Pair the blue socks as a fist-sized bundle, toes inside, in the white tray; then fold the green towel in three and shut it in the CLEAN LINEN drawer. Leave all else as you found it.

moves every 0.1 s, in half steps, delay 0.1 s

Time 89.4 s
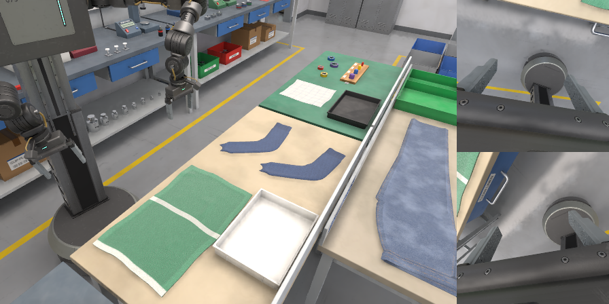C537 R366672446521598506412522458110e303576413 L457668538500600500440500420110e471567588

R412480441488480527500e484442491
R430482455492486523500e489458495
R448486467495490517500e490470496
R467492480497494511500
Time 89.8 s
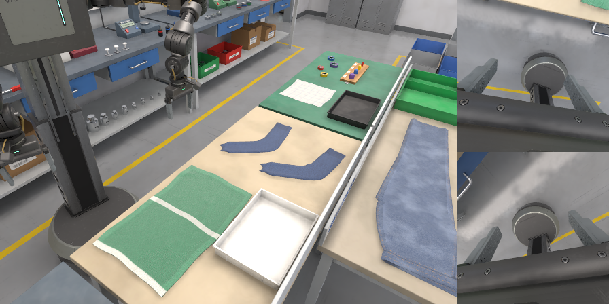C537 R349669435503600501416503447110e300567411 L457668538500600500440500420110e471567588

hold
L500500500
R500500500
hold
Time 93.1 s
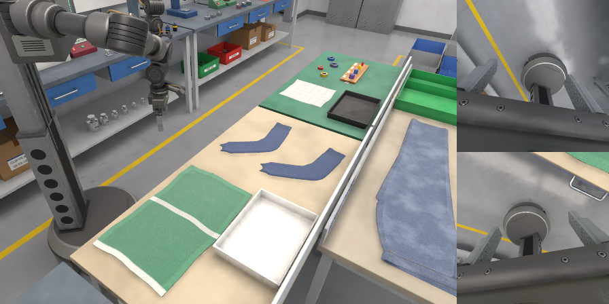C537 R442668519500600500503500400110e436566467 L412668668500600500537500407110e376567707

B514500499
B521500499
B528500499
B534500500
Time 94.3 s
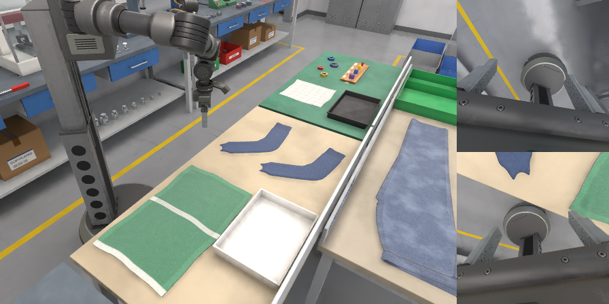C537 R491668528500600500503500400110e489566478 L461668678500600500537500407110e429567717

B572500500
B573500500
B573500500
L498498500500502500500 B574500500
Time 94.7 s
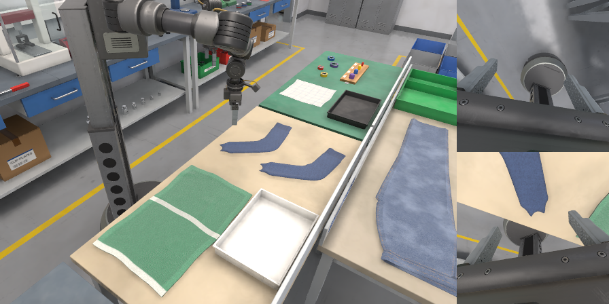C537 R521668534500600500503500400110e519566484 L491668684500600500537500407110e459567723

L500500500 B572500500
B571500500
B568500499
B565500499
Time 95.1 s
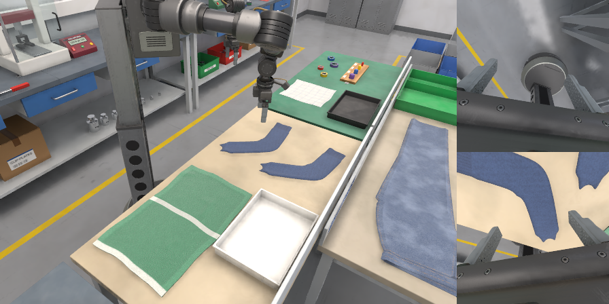C537 R547668540500600500503500400110e541566488 L517668689500600500536500407110e481567728

B561500500
B557500500
B552500500
B547500500
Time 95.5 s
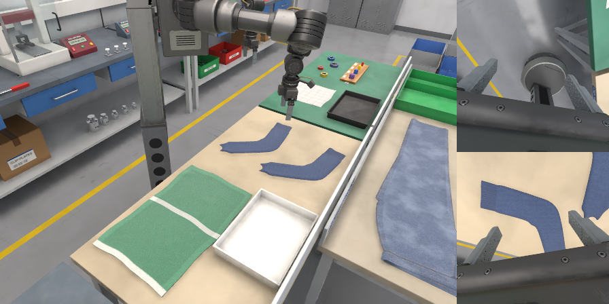C537 R575668545500600500502500400110e571566494 L545668695500600500536500407110e513567734

B541500500
B535500500
B528500500
B522500500
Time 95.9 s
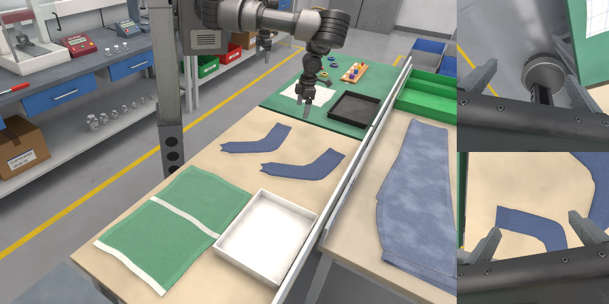C537 R592668548500600500502500400110e586566497 L562668698500600500536500407110e527567737

B515500500
B508500500
B502500497
B499500489
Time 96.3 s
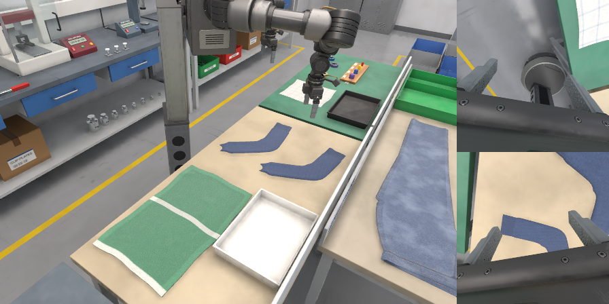C537 R597668550500600500502500400110e590566498 L567668699500600500536500407110e532567738

B499500476
R499500496 L501498496 B500500464
B500500453
L505500495 B500500444
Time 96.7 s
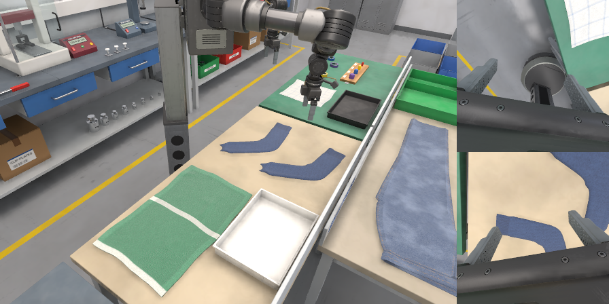C537 R592668540500600500495500400110e580566487 L574668692500600500529500404110e545567731

R500500496 B500500435
B500500429
B500500423
B500500421
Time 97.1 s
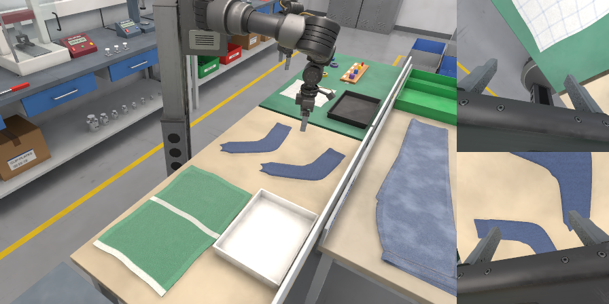C537 R580668517500600500476500403110e557566467 L591668670500600500510500400110e571567714

L502500498 B500500418
B500500419
B500500421
B500500426
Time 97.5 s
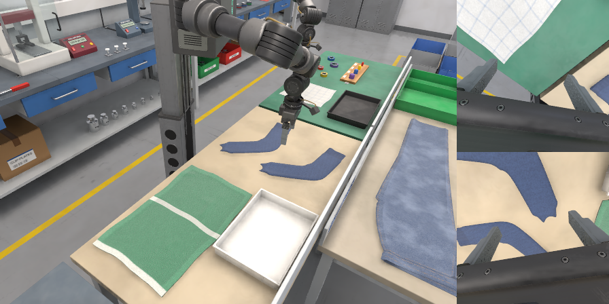C537 R559668494500600500453500412110e525566451 L606668639500600500486500401110e597568687

B500500431
L497500503 B500500438
B500500446
R501500502 B500500457
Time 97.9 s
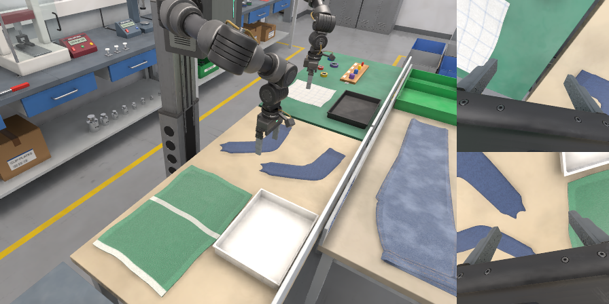C537 R538668479500600500437500422110e498566443 L612668612500600500467500406110e612568662

L502500503 B500500467
B500500480
R502498503 L500500504
L501500504
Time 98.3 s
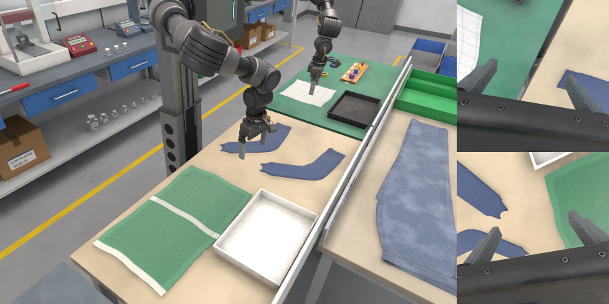C537 R528668474500600500431500428110e487566442 L613668600500600500459500409110e616568653

hold
hold
hold
hold
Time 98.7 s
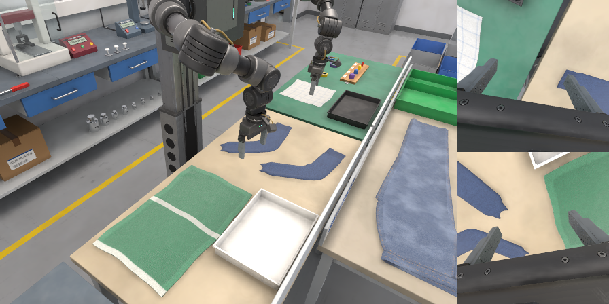C537 R529668474500600500431500428110e488566442 L614668601500600500459500409110e616568653

R517510515500514500460 L506508458498504497460
R534518530500526500460 L512516417493510493460
R546524537500532500460 L516520394492512491460
R548526536500534500460 L516520391492512491460
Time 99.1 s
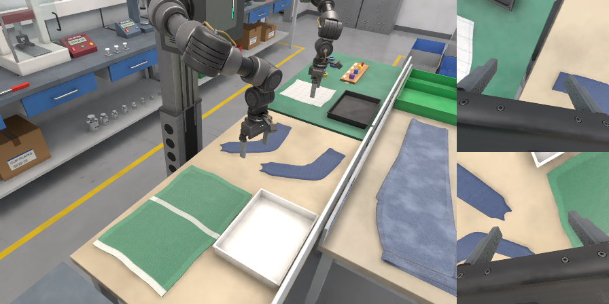C537 R533670478500600500423500436095e495570446 L615670591503600497456499410099e617570643

R544524538500534500469 L515520392493512490460
R543524539500534500500 L514518395492512488463
R542522537500534500500 L512518396492512488500
R542526537500534500500 L514518395492510488500e485516412
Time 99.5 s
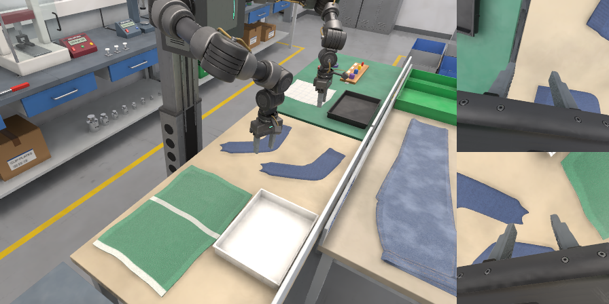C537 R542675486500600500410500457057e504576452 L618674569509599492448498415042e616575625

R540528536499534498500 L514520395492510488500e480514412
R541532533499534498500 L515520396492512488500
R538538532500534500500 L514522395492512488500
R534542530500534500500 L513524397492512488500
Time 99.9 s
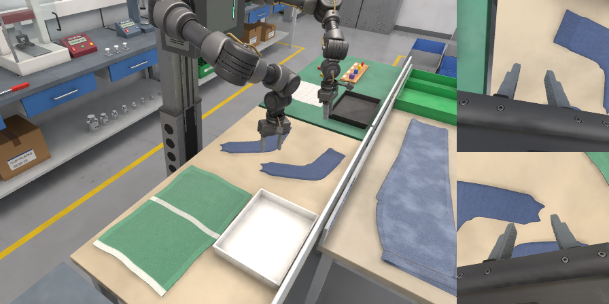C537 R551681493500600500402500480057e512582460 L621678547516598486441498419040e611578607

R528548527499534498500 L512538403492512488500
R522552519499534498500 L513552415492512488500
R512558511500534500500e511542527 L510574438494510487500
R508556504500530500500 L508584461495510489500
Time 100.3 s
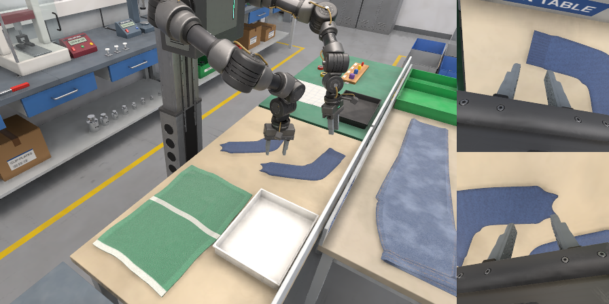C537 R556692498500600500400500504057e516591466 L624687528522595479435498424040e602588592

R502536503500518500500 L504560485497506492500
R501512502499508498500
R500500500
hold
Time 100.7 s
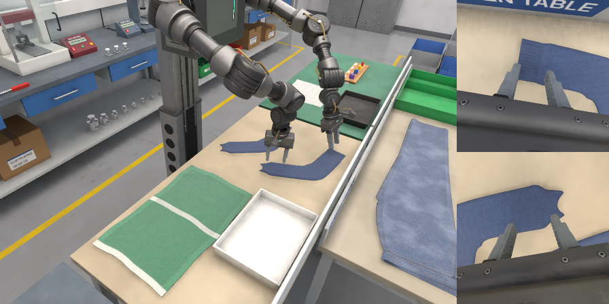C537 R557698498500600500401500516057e516595468 L625697524525594477432500427040e598594589

hold
hold
R501514494503500501500 L507518488498502501500
R502528492503502501500 L514532478
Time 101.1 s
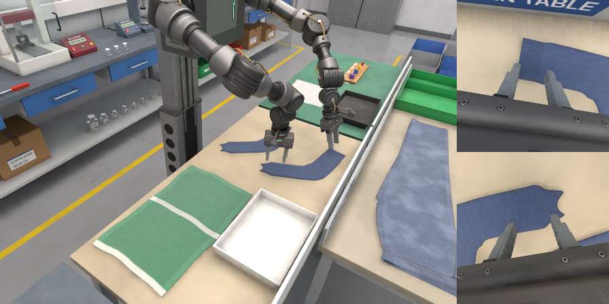C537 R557698498500600500401500516057e516595468 L625697524525594477432500427040e598595589

R501538490 L519542471500502500500
R501536490500502500500 L519538471500502500500
R500532493 L509532482499502498500
R499528498 L503526493499502498500
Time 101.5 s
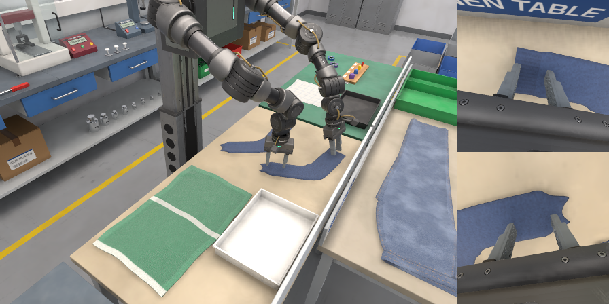C537 R557705496500600501402499517057e515600470 L628705519524594476431499428040e586604580

R501520502 L500520500
R499514503 L501514502
R498512501 L501512502
hold
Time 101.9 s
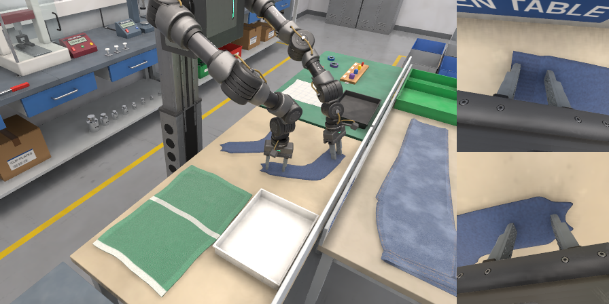C537 R557708496500600500402500517057e515602471 L628707519525594475430500428040e582607578

hold
hold
L499512503
R500512500500500500490 L499512503501500502491
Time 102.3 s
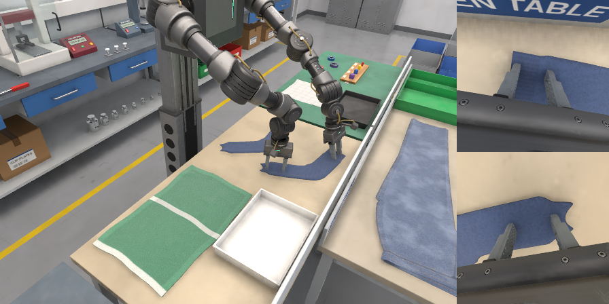C537 R557708496500600500402500517057e515602471 L628707518525594476430500428040e582607578

R502510499 L498510501
R508506497501500502490 L496508498501500502490
R512506497501500502490 L494508494
R515506497500500500490 L491508494
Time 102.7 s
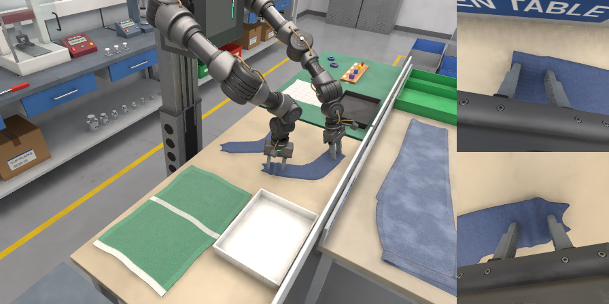C537 R558708496500600501402500517047e516602472 L628707518525594476430500428040e581607577

R514506496500500500490 L491508494
R512506497500500500490 L491508494
R512506497500500500490 L492508496500500500490
R512506497500500500490 L491508494500500500490
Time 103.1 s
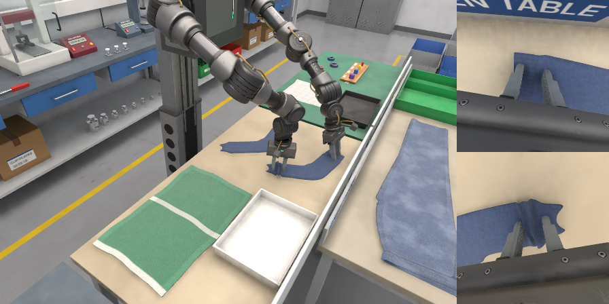C537 R561708495500600500401500517027e517602473 L627707517525594476430500428024e580608576

R514506496500500500490 L492508496501500502490
R514506496501500502491 L491508494501500502490
R509506496501500502492 L493508497501500502495
R504506499500500500495 L494508499501500502495
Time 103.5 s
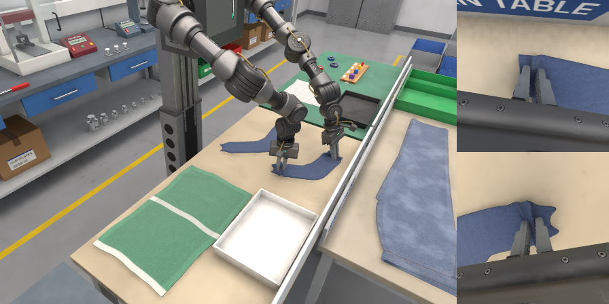C537 R563708495500600501401500517008e519602475 L626707515525594476430500428005e578608574

R502506499
hold
hold
R493488504 L489492512
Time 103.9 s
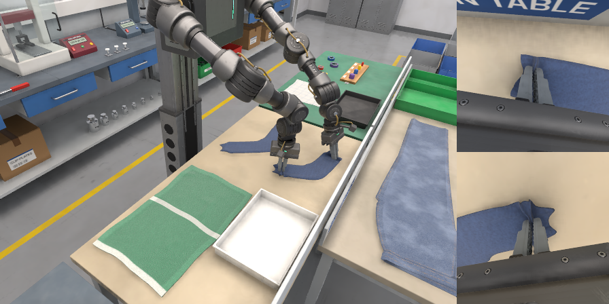C537 R563708495500600501402500517005e519602475 L625707515525594476430500428004e577608574

R488470508500500500490 L482470519500498500500
R486458512500498500500 L483452521498498501500
R484452516 L478446524498498501500
R467442522501494502500e493460471 L461438538500494500500
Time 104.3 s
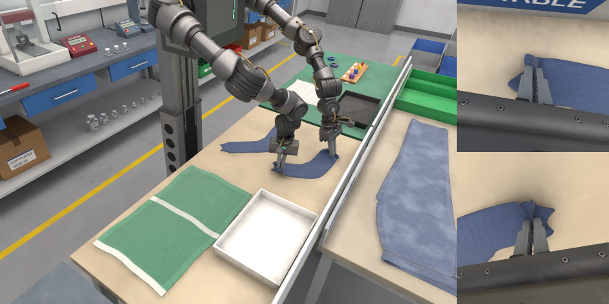C537 R562703496501600501401500517005e517599472 L623703518525594476431500428004e591601583

R450434526501492502500 L443432552501492502500
R437436532500488500500 L429440564501490502500
R429444535500488500500 L424454570501488502500
R424454541498488501500 L419464573500488500500
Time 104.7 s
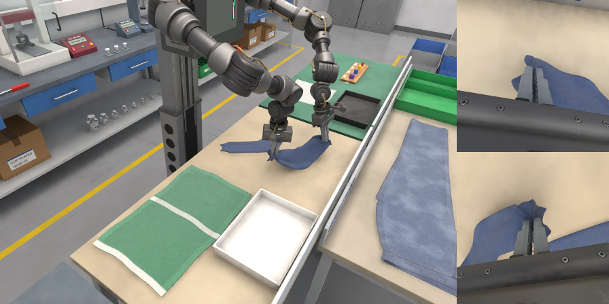C537 R551690502501600501401501511005e513590463 L610689530526594478435500424004e604591598

R424464548499488503500 L419466573500488500500
R429484559501488502500 L421476576501488502500
R436500569501488502500e516514521 L423486583501488502500e506504520
R441520573501488502500e524530537 L429508588501488502500e501516519
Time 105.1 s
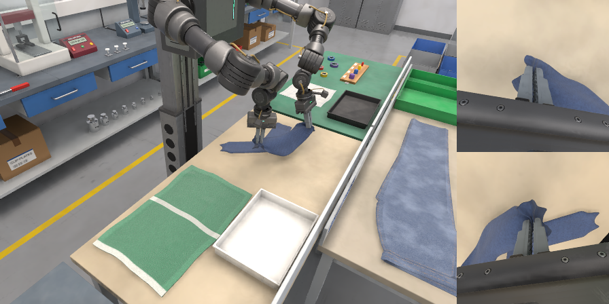C537 R536684513500600501400500503005e513590463 L594683545528594480442499419004e607590605

R448534573500488500500e524542544 L436528591500488500500
R455552566500490500500 L444552583500488500500
R459566558500490500500 L449568572502488499500
R468580545500492500500 L461588557503490501500
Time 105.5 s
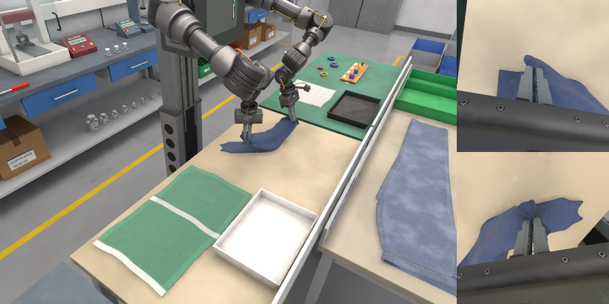C537 R526692527500600500400500495005e517601472 L582690562529594482449499414004e606600609

R477584530500494500500 L471594539e474576541
R488568515 L486576522
R496542505500500500510 L494546509500500500509
R496520501500500500507 L503520505
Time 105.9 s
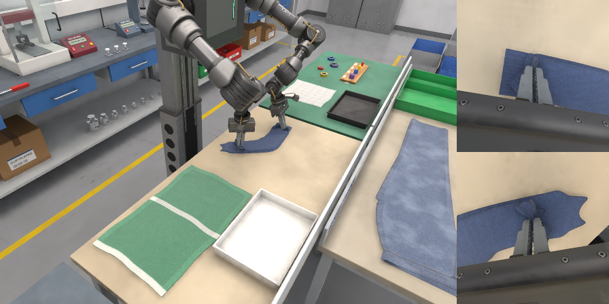C537 R522706533500600500400500492005e514612477 L577706569530594484452500412004e601611614

R489508498502500499512 L505510511500500500522
R484504498 L507510514500500500500
R486506497500500500523 L507508514500500500520
R486504497 L509508513
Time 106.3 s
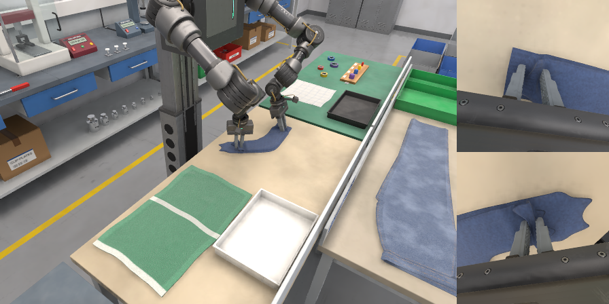C537 R520708533501600501400501492021e512612476 L577707571530594483452500412032e602611618

R483504497499500503518 L508508512
R483506497 L507508510
R486504497500500500511 L506500508
R486504497 L509468511
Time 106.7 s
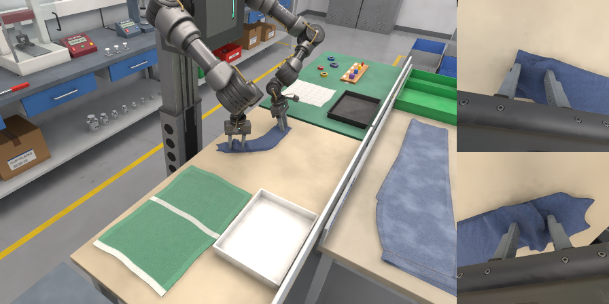C537 R517708532500600501400500492052e511613476 L578707572530594483452499412040e603610620

R489504498 L517432518
R491502497 L532418537e538440528
R493502497499500503490 L544428555
R502504499 L555438569
